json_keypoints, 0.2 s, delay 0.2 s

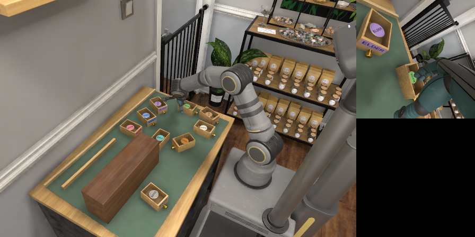R 483 -234 95, -20 -6 -98, 38 -92 -2, 70, tips 13 -3 105, 17 80 105, 4 80 105. Base. Camera 102 704 939, 29 -68 -68, -89 -45 7
{"arm": {"points": [506.3, -227.2, 212.7, 465.4, -192.2, 96.3, 499.8, -275.7, 94.2], "thumb": [12.9, -2.7, 104.6], "index": [17.3, 80.0, 105.4], "middle": [3.8, 80.4, 105.3]}, "base": [0.0, 0.0, 0.000]}

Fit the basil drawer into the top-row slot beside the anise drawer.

{"arm": {"points": [493.4, -291.3, 198.8, 462.0, -247.1, 82.6, 466.4, -337.2, 82.2], "thumb": [13.3, -3.0, 104.6], "index": [17.3, 80.1, 105.4], "middle": [3.8, 80.6, 105.3]}, "base": [-0.1, 0.1, 0.000]}
